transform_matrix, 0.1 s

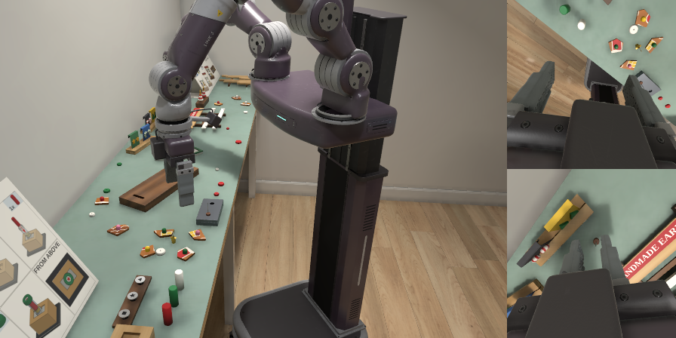R 272 -730 89, 13 -32 -94, -93 -37 0, 26. L 474 228 239, 0 0 -100, 0 -100 0, 94. Base. Camera 655 983 678, -37 -81 -46, -91 42 1
right matrix: 0.347 -0.930 0.125 0.272 -0.874 -0.369 -0.317 -0.730 0.340 0.000 -0.940 0.089; gripper: 0.026
left matrix: 1.000 0.000 -0.002 0.474 0.000 -1.000 0.002 0.228 -0.002 -0.002 -1.000 0.239; gripper: 0.094
base: 0.000 0.000 0.000

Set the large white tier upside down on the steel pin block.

right matrix: 0.340 -0.933 0.122 0.270 -0.877 -0.361 -0.316 -0.730 0.339 0.001 -0.941 0.092
left matrix: 1.000 0.000 -0.002 0.474 0.000 -1.000 0.001 0.228 -0.002 -0.001 -1.000 0.239
